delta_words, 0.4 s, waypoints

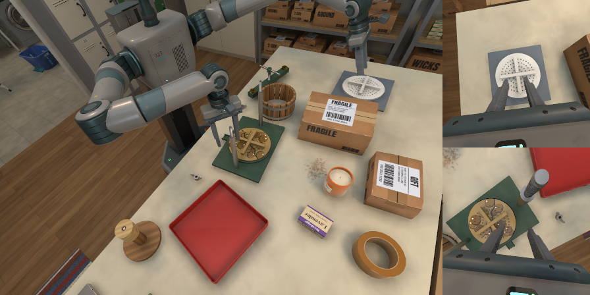R -67 631 528, 3 99 -10, -95 0 -32, 64. L 528 629 852, 30 93 -21, -56 -1 -83, 42. Base. Camera 731, -11 78 61, 99 14 0

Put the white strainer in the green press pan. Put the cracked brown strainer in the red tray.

R right 80 down 5 away 33 tipaway 5 cw 2 tipleft 2 L right 0 tipaway 0
